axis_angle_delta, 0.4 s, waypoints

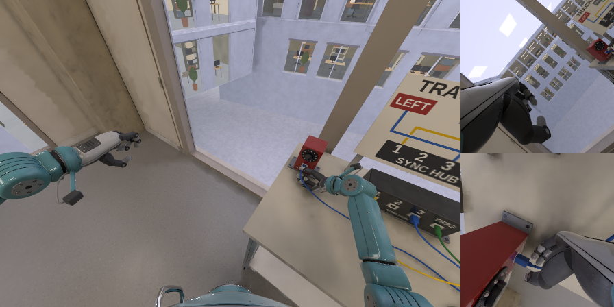R 544 -303 52, 84 52 -15, -11 -11 -99, 27, tips 15 25 125, 24 69 126, 6 66 125. L 467 291 253, 52 -24 -82, -66 50 -56, 16, tips 17 -25 107, 17 -68 108, 6 -43 74. Base. Head 0 46. Camera 121 0 606, 69 0 -72, 0 -100 0

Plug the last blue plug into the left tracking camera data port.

right position: -2.4 -3.3 2.9; rotation: -0.80 0.59 0.00 16.1; gripper: 2.8; thumb: 0.0 0.0 0.0; index: -0.1 0.0 -0.1; middle: 0.0 0.3 0.0
left position: 0.0 0.0 0.0; gripper: 1.6; thumb: 0.0 0.0 0.0; index: 0.0 0.0 0.0; middle: 0.0 0.0 -0.1
base: 0.0 0.0 0.0
